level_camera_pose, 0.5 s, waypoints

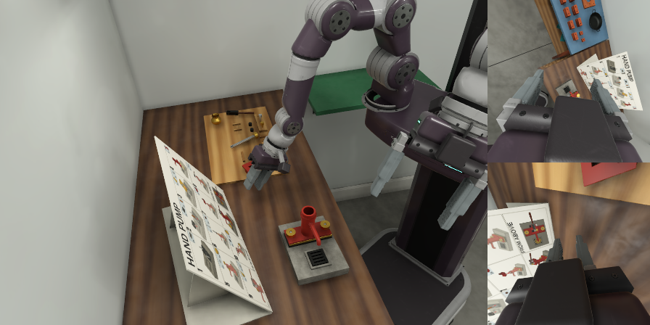R -34 756 770, -48 86 -15, 78 50 39, 29. L 210 412 363, -43 86 -28, -86 -30 41, 94. Base. Camera 815, -5 66 75, 100 8 0
R492689442452586485578550539029 L553603341457586472414470541094 B500500500

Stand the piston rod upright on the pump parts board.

R480687470440573533580558517024 L552603341458586472414471541094
